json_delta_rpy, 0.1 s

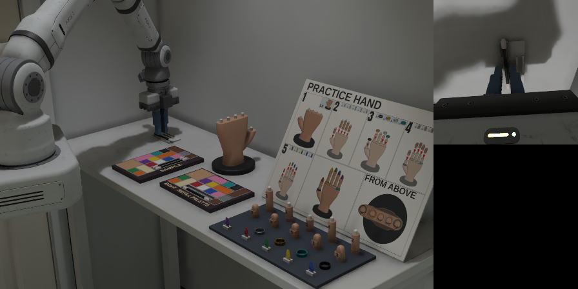R 488 409 31, 0 0 -100, 94 34 0, 12. Base. Camera -34 -1532 737, 31 88 -35, 94 -35 -4

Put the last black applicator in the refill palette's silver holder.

{"arm": {"position": {"x": 0.4, "y": -0.3, "z": -3.0}, "rotation": {"roll": 0.0, "pitch": 0.0, "yaw": 0.1}}}
